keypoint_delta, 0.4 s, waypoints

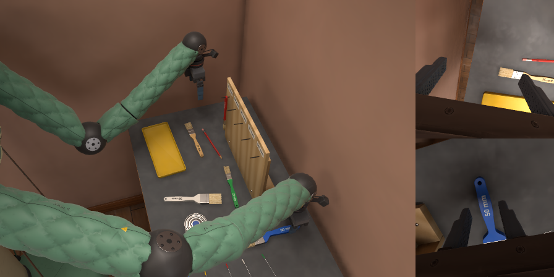R 259 1133 603, 0 100 0, 27 0 -96, 42. L -53 1039 1160, 0 100 0, 30 0 -95, 110. Camera 1180, 0 76 65, 100 1 0

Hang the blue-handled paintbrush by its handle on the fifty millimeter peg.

R493533498500500501500500501 L499499500501501500501501500
